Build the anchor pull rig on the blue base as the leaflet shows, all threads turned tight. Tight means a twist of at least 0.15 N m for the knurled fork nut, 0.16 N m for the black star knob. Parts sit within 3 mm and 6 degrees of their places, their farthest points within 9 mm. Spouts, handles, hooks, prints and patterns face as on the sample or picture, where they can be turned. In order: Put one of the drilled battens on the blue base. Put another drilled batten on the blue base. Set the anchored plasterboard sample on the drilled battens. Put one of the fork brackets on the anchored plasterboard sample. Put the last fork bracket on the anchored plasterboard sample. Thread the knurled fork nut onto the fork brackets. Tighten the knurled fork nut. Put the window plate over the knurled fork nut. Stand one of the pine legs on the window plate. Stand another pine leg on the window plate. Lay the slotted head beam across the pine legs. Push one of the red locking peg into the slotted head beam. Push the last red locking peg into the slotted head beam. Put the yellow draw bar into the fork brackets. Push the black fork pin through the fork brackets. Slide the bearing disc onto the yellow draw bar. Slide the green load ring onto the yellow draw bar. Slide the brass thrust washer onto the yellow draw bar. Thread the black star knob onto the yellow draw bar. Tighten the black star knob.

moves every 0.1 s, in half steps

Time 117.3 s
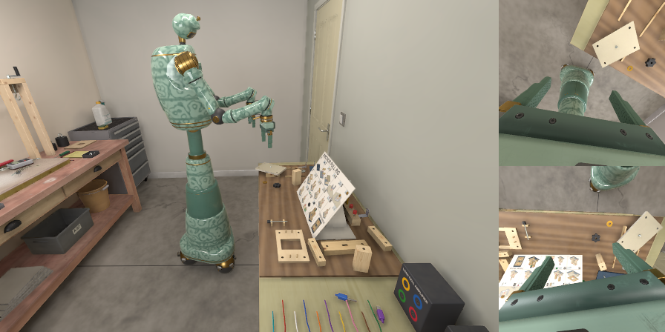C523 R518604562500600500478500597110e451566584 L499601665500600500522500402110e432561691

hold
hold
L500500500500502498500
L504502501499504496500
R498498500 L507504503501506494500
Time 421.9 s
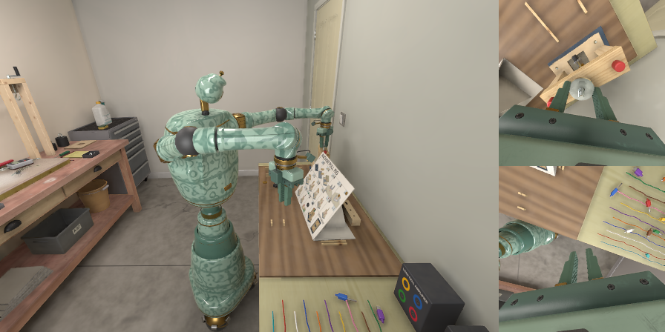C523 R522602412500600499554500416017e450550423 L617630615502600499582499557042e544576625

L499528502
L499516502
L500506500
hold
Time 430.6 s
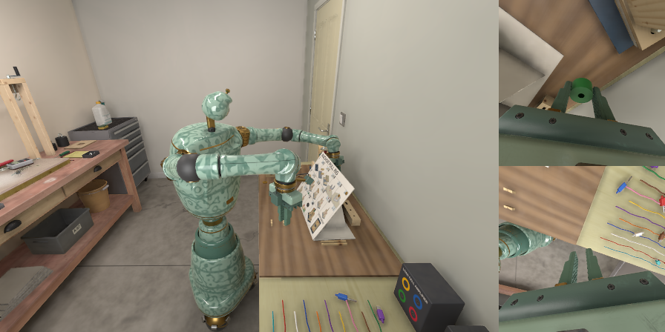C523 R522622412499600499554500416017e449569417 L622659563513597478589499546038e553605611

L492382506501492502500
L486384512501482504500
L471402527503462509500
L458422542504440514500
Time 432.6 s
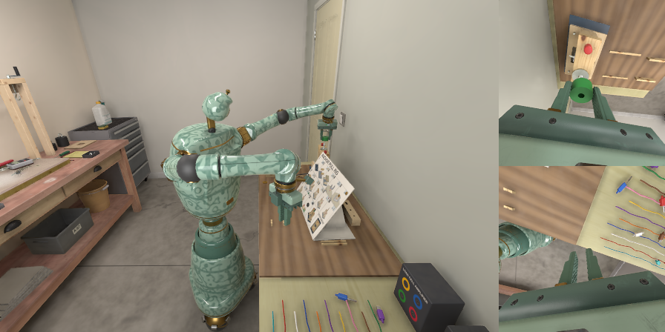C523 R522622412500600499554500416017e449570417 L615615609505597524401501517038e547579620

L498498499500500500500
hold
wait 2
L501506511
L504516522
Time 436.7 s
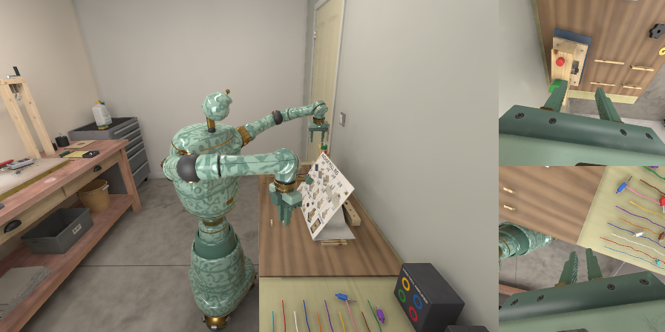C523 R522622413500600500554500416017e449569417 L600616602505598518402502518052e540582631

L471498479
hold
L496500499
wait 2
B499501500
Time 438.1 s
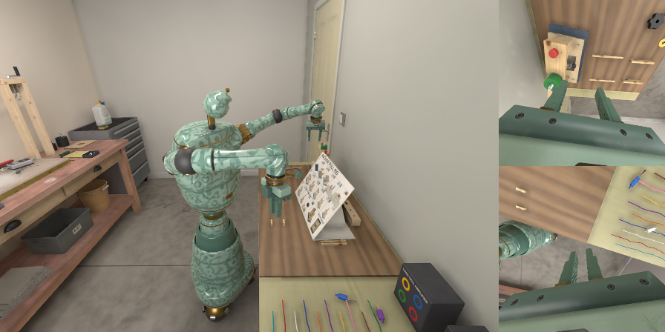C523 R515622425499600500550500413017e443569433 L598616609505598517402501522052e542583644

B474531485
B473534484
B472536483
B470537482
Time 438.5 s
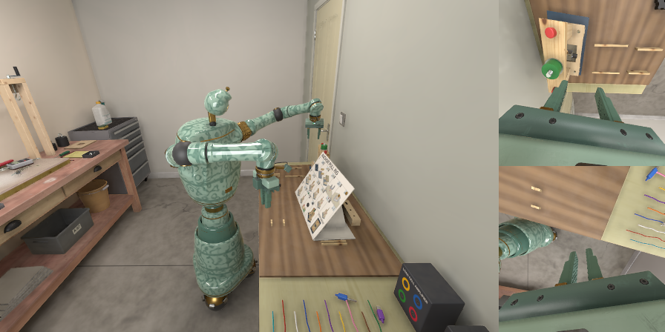C523 R508622440500600500545500411017e436569452 L599616619505598517404501527052e545583657

B469538481
B469538481
B469538482
B469539482
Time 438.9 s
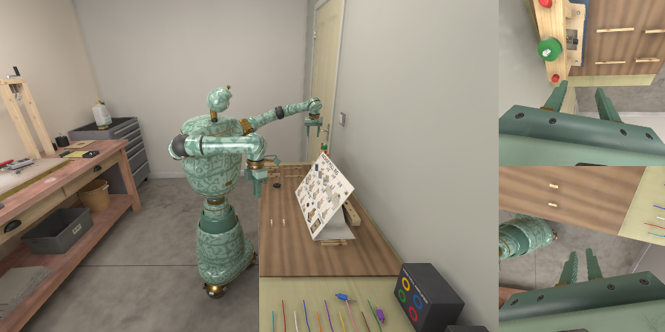C523 R500622458500600500540500408017e429569473 L602616632506598516405501532052e550583673

B470538482
B471537482
B472535483
B473533484
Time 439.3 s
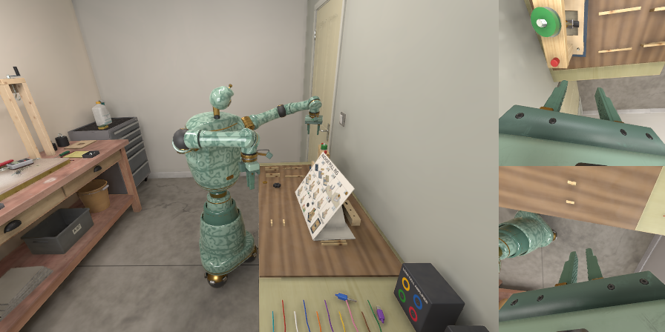C523 R494622474499600500536500407017e423569495 L605616642507598516407501537052e556583687

B475530485
B477528486
B480525488
B482521490
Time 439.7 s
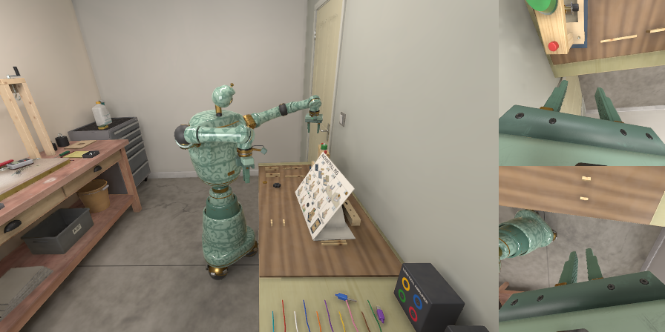C523 R490622488499600500531500405017e420569511 L607616651508598516409501541052e560583698

B485518491
B488514493
B492510495
B495507497
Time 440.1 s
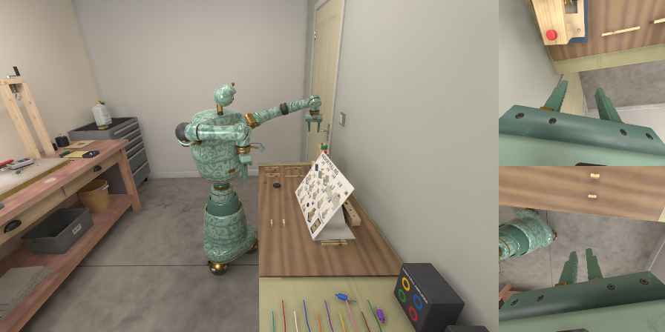C523 R487622496499600499529500404017e418569520 L609616656508598515410501543052e563583703

hold
hold
hold
hold
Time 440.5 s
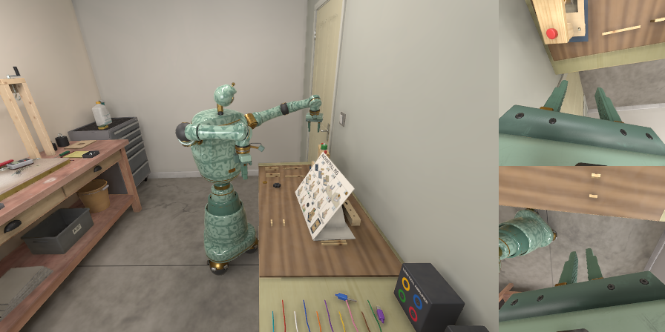C523 R487622497499600500529500404017e419569521 L610616657508598515410501544052e563583704

hold
hold
L482508492500510502497
L462518479500524504500
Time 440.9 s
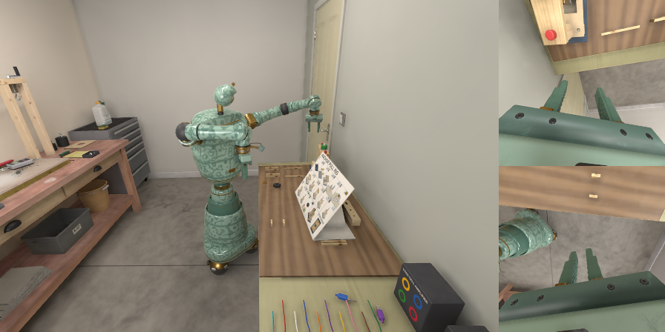C523 R487622497499600500529500404017e419569521 L608617656508599515411500546049e563583704

L443532465500538506500
L425542452500550510500
L413548446500558512500
L407552444500562512500
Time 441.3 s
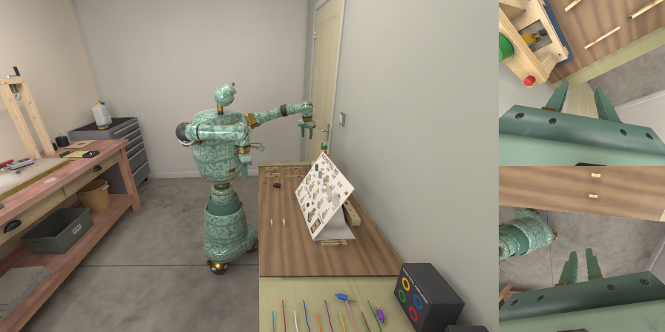C523 R487622497499600500529500404017e419569521 L593626646507599513434495575049e563586705

L405552442498564512500
L405552440496564512500
L405554440498564510500
L403554442498564510500e515494458
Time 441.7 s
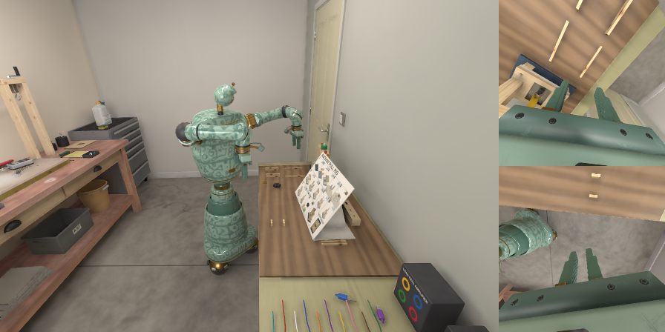C523 R487622497499600500529500404017e419569521 L572638633506599510477492597049e566587700

L403552440496564510500e517492448
L405552440496564508500
L405554440496564508500
L405552440496564508500
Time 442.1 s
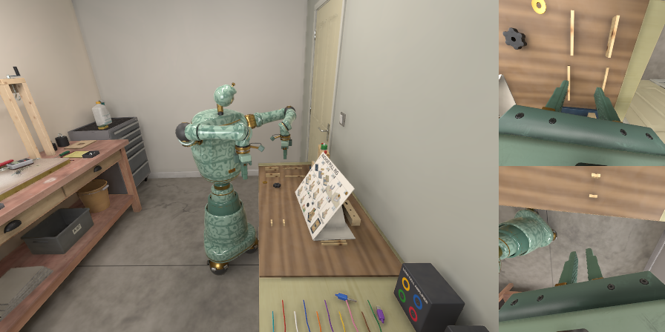C523 R487622497499600500529500404017e419570521 L551650620504600506526493596049e570587685

L405552440496564508500
L405554440494564508500
L405554438494564506500e498518392
L405554440494564504500e489520386
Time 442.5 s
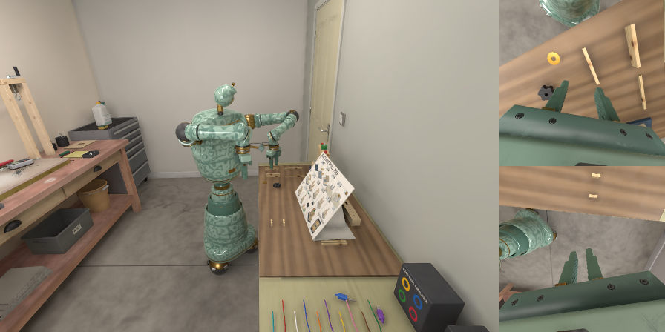C523 R487622497499600500529500404017e419569521 L530662607502600502569497572049e571590662

L417556448494556504500e480528398
L433558458496544504500
L463554475496526502500
L488544492
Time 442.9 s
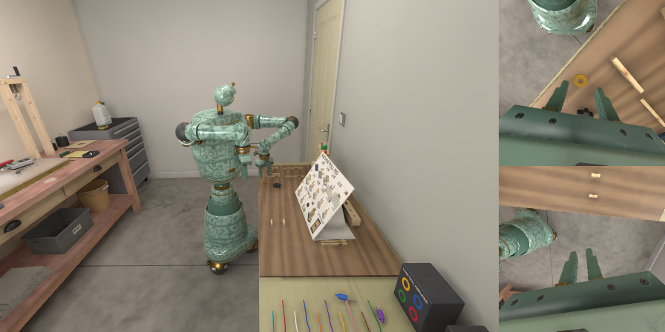C523 R487622497499600500529500404017e419569521 L516674598500600500589500546049e567597644

L498524498
L500506500
L500500500
hold
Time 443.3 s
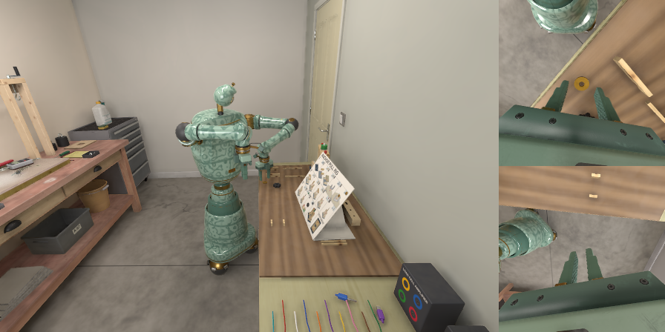C523 R487622497499600500529500404017e419569521 L516677597500600499589500546049e567599644

hold
hold
L500510498
L502522498
L502528500
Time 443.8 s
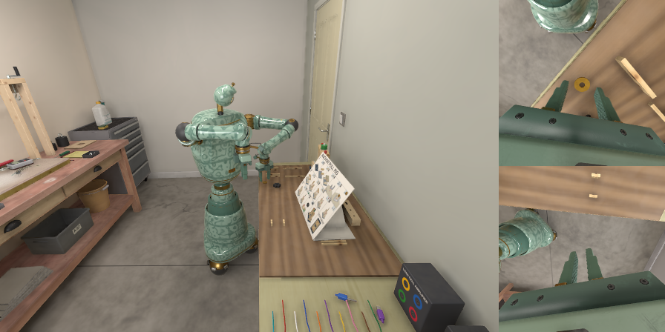C523 R487622497499600500529500404017e419569521 L516680597500600499589500546049e567600643

L500526500
L500516500
L500504500
hold
hold
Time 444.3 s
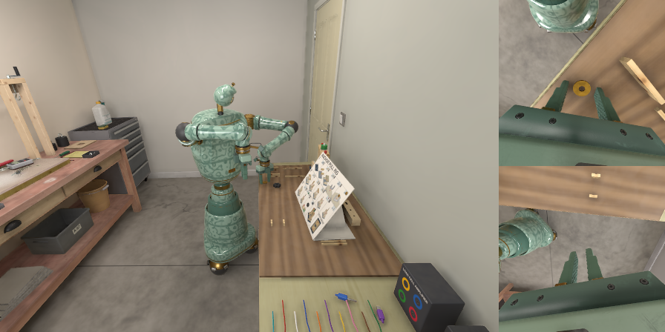C523 R487622497499600500529500404017e419569521 L517684597500600499589500546049e567603643

L500498502500500500460
L498498502500500500460
L498500500500500500460
L500500500500500500490
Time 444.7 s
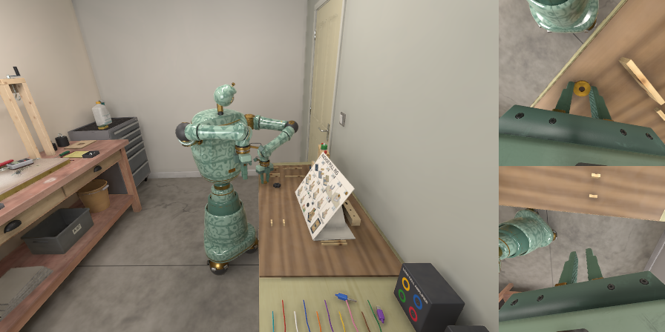C523 R487622497499600500529500404017e419569521 L516684597500600499589500546030e567603643

L500500500500500500490
L500500500500500500490
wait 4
L500480500
L504460502
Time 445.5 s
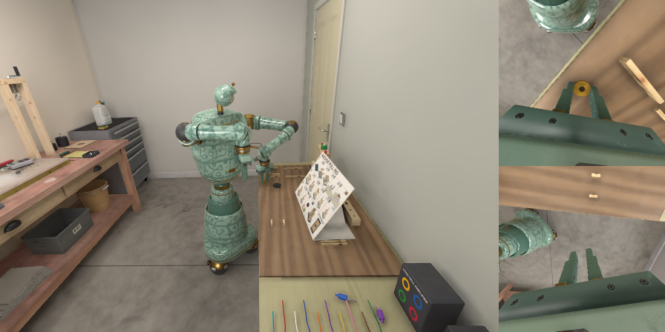C523 R487622497499600500529500404017e419569521 L517682597500600499589500546030e567602643

L524446505500488500500
L548436509500474500500
L572434514500464500500
L592438516502454500500
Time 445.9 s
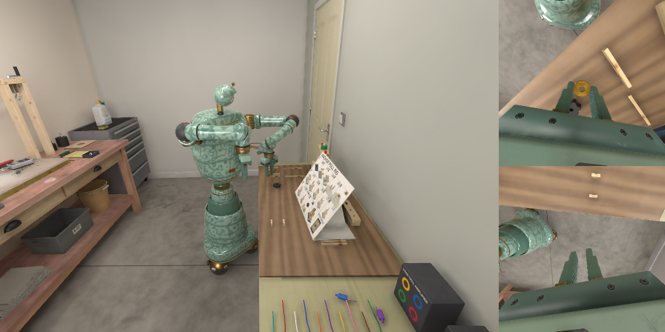C523 R487622497499600500529500404017e419569521 L524670598500600499582501557030e570594654

L600440516502450500500
L600440516502450498500
L600442518502448498500
L600440516500448498500e497472552
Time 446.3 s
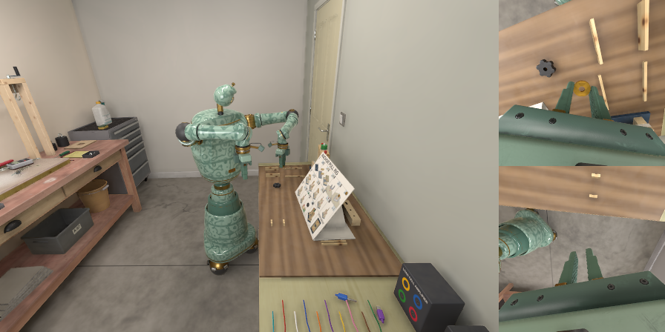C523 R487622497499600500529500404017e419569521 L549655602500600499550501586030e572589671

L602440516500450498500
L602440516502450500500
L602440516502448500500
L602440516500448498500
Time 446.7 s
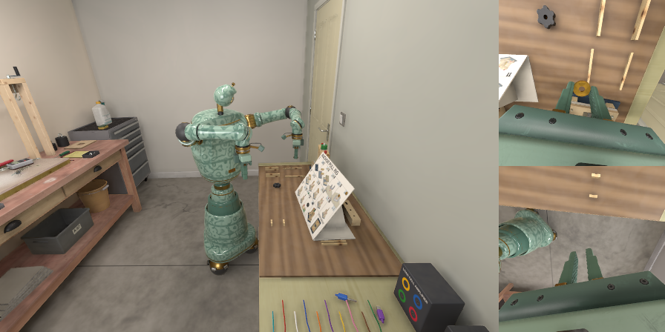C523 R487622497499600500529500404017e418569521 L571642606499600499513501599030e570584679

L600440516500450496500
L600440516502450498500
L602440516502448498500
L602440514502448498500
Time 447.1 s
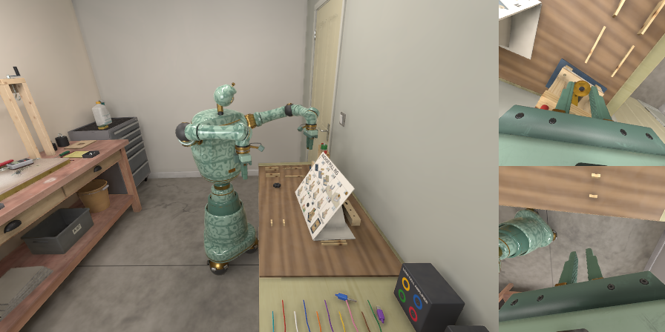C523 R487622497499600500529500404017e419569521 L594628610500600499474501597030e570580678

L594444514502452498500
L582452512500460496500
L562464509500470496500
L540474507502480498500
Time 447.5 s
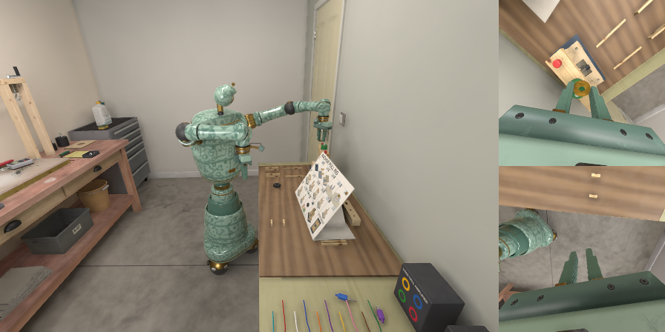C523 R487622497499600500529500404017e419569521 L611618613500600499446501584030e569575671

L520488502502490498500
L506496500
hold
hold
hold
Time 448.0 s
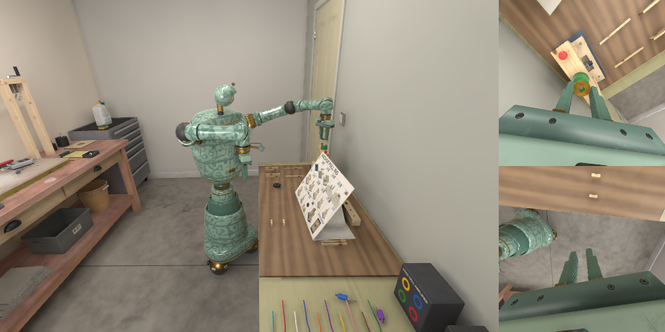C523 R487622497499600500529500404017e419569521 L614616613501600499443501582030e569574669

L504510504500500498500
L510520508502500498500
L514524512
L512522510
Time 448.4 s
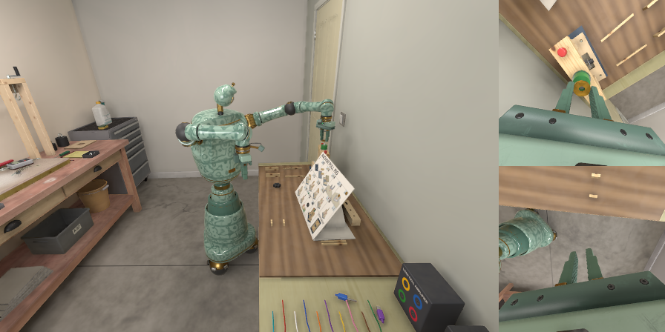C523 R487622497499600500529500404017e419569521 L616620614502600500443501582030e569576669

L506516506
L502510504
L500508502
L498506500
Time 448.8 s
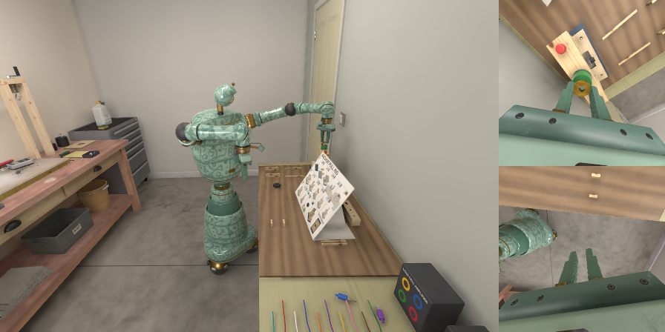C523 R487622497499600500529500404017e419569521 L617623615502600500442501582030e570578670

L498504500
hold
hold
hold
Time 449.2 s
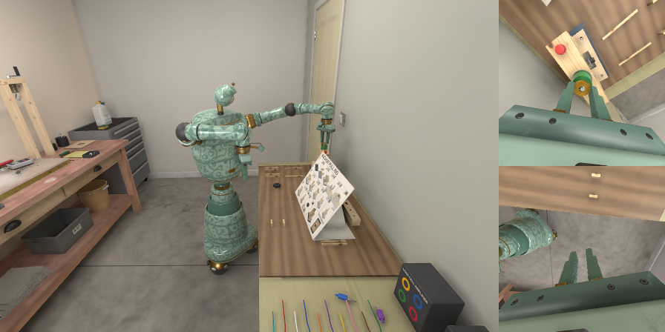C523 R487622497499600500529500404017e419569521 L617624615502600500443501582029e570578670

L500508502
L500516502
L500514500
L500508500
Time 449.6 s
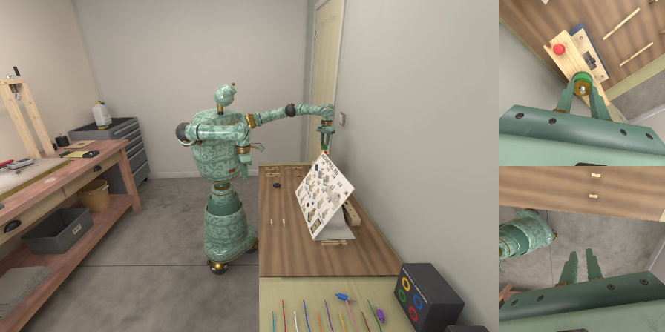C523 R487622497499600500529500404017e419569521 L617627615502600500443501582029e570579670

hold
hold
hold
L498500502500500500533
hold
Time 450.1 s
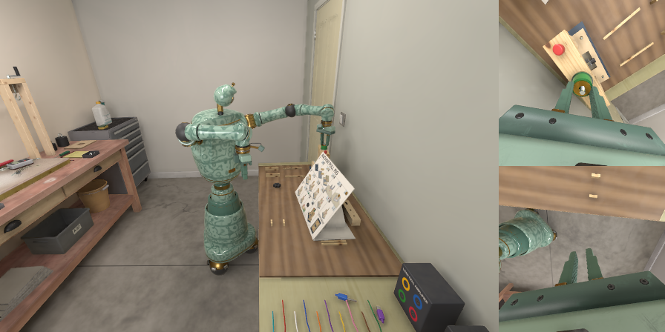C523 R487622497499600500529500404017e419569521 L617627615502600500443501582031e570580670

hold
L500498500
hold
hold
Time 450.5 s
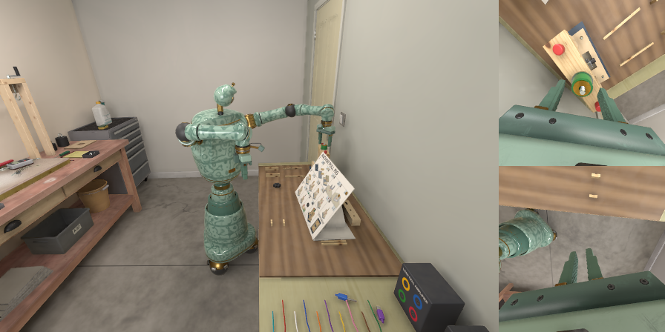C523 R487622497499600500529500404017e419569521 L617627615502600500443501582062e570580670

L498488500
L498468500
L484464494500504500500
L454478483500510500500
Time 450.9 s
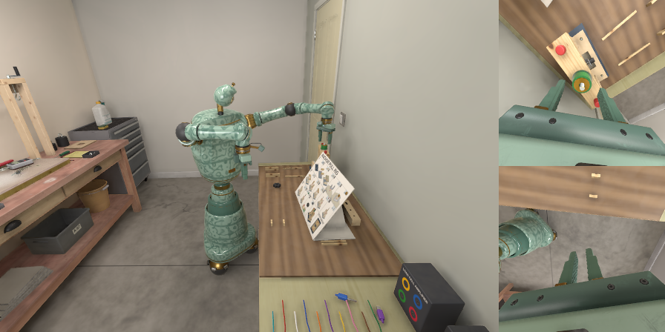C523 R487622497499600500529500404017e419569521 L616622614502600500444501583062e569577670

L429506472500516500500
L411538462500520500500
L401558458500524502500e504520512
L397562458500524502500
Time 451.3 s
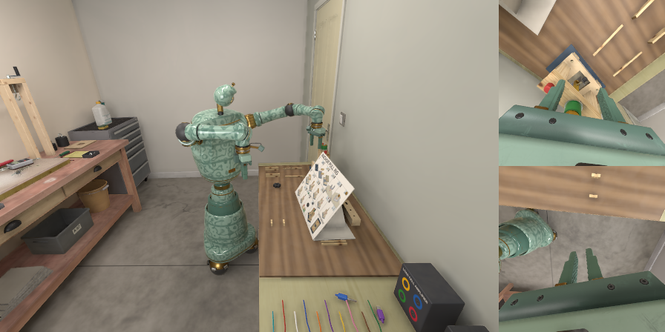C523 R487622497499600500529500404017e419570521 L597629606502600500457500590062e570579673

L397562458500524502500
L397562458498524502500
L397564458498524502500
L397564458500524502500
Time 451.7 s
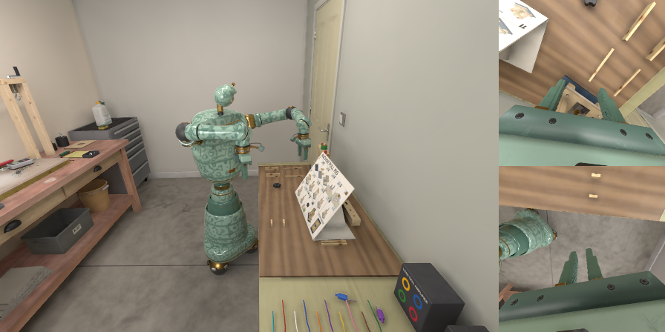C523 R487622497499600500529500404017e419570521 L575643597502600500474501596062e571585669

L399562458500524502500
L399562458498524502500
L397564458498522502500
L397564458498524502500e488528428
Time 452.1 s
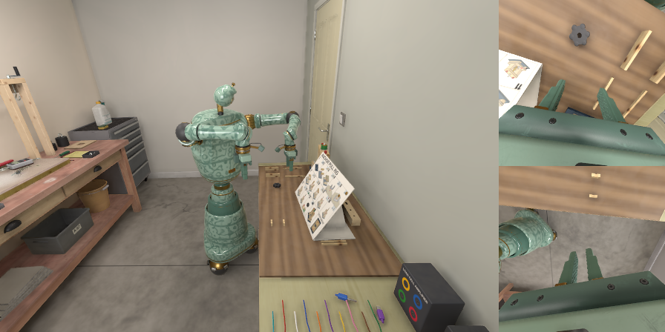C523 R487622497499600500529500404017e419570521 L556655589501600500489500599062e571591657

L405564460498522502500
L417566466498518500500
L443562477500514500500
L474552489
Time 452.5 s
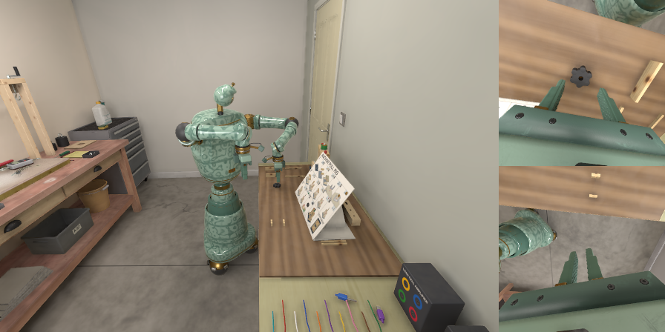C523 R487622497499600500529500404017e419569521 L535671580501600500506500600062e567598643

L494534498
L500514502
hold
hold
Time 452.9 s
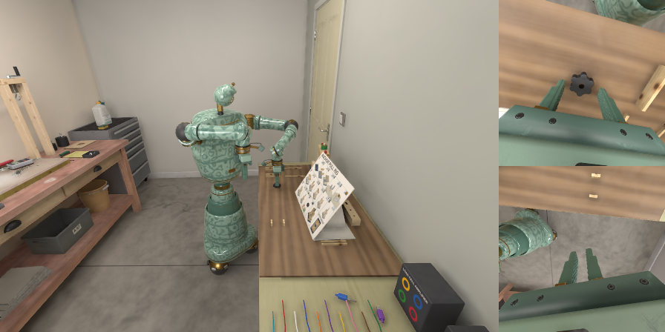C523 R487622497499600500529500404017e419569521 L535676580501600500506500600062e566601642

hold
hold
L500512500
L500524500
L500528502
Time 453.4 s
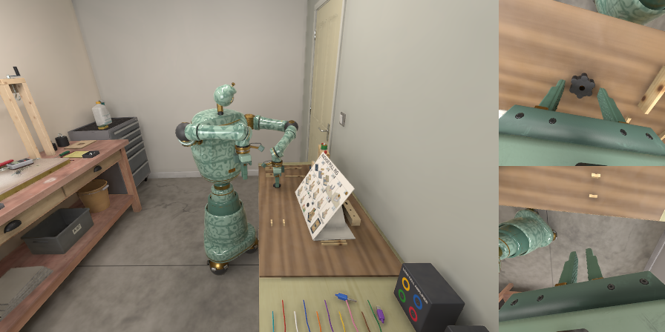C523 R487622497499600500529500404017e419569521 L535678580501600499506501600062e566603642

L500526502
L498516502
hold
hold
